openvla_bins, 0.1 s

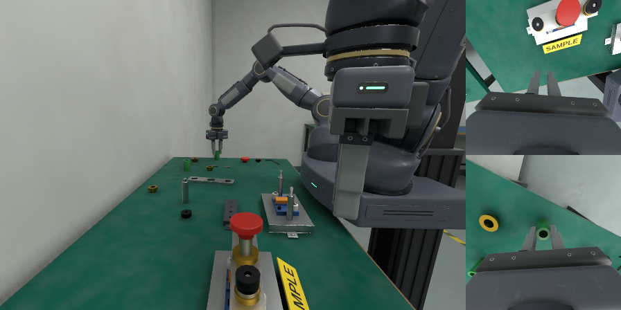R -87 -16 1211, -2 97 24, 88 -10 47, 27. L 114 46 226, -1 97 23, 37 -21 90, 15. Base. Camera 314, 1 -97 -23

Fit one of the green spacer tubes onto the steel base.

129 119 124 128 128 128 3 128 128 128 128 128 128 34 128 128 128
